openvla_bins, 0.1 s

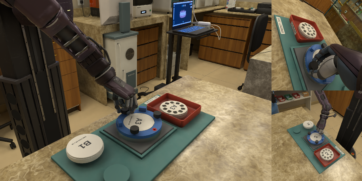R -34 62 683, -1 89 45, 99 7 -12, 19, tips 12 22 105, 20 55 106, 5 52 106, -8 34 55, -18 33 50. Base. Camera 427, 0 -89 -45

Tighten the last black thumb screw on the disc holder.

128 128 128 128 128 128 0 130 135 123 127 124 126 128 124 126 128 128 127 128 128 128 128 128 128
